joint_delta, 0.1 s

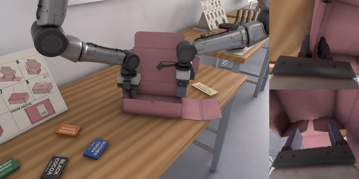R joints -17 31 -61 108 -2 -73 5, 78 -125 890, 0 0 -100, 88 -48 0, 71. L joints 8 25 -80 92 13 -69 47, 175 83 845, 0 0 -100, -48 -88 0, 24. Torso joints 653. Base. Camera -633 305 1351, 83 -25 -49, -30 -95 -1

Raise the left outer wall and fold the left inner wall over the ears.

R501499500492505506498501 L501506502489505515493492 T499 B500500500
